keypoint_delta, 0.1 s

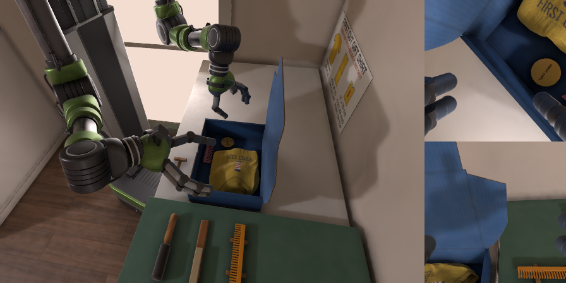R -18 433 303, 94 34 -7, -7 0 -100, 111, tips 0 -64 146, 12 64 147, -12 63 147. L 69 565 635, 43 90 -1, -79 38 -48, 69, tips 0 44 145, 12 -43 146, -12 -43 146. Base. Camera 730, -1 76 65, 100 2 0

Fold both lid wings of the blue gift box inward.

R513503496496501504506499512t500500499i500499499m500500499 L504490525509492469511493491t500504500i500496500m500498500 B500500500
